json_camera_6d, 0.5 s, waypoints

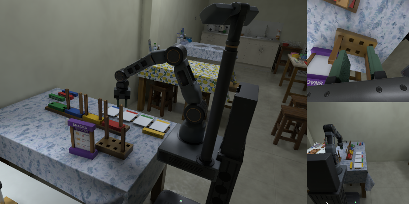R -191 15 1320, -8 90 42, 99 3 12, 34. Base. Camera 839, 8 -90 -42
{"arm": {"position": [-0.191, 0.015, 1.320], "rotation": [-0.098, -0.428, 0.899, 0.992, 0.028, 0.122], "gripper": 0.034}, "base": [0.000, 0.000, 0.000]}

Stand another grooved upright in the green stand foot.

{"arm": {"position": [-0.169, 0.070, 1.237], "rotation": [-0.631, -0.372, 0.681, 0.772, -0.216, 0.598], "gripper": 0.034}, "base": [0.000, 0.000, 0.000]}
